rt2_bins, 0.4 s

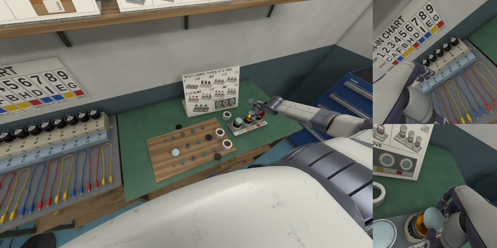R 441 -626 113, 4 4 -100, 76 -65 0, 25, tips 17 19 106, 16 74 108, 6 45 64, -10 41 58, -22 42 53. L 412 470 401, 0 0 -100, -100 0 0, 96, tips 15 12 123, 21 -106 124, 4 -106 125, -13 -107 122, -28 -104 102. Base. Head -22 55. Camera 117 -27 746, 53 -21 -82, -37 -93 0

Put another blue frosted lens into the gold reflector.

0 128 127 111 128 128 128 229 128 128 128 128 128 128 128 128 128 128 128 128 128 128 128 128 128 128 128 128 128 0 128 128 128 128 128 128 128 128 128 128 128 128 128 128 128 128 128 128 128 128
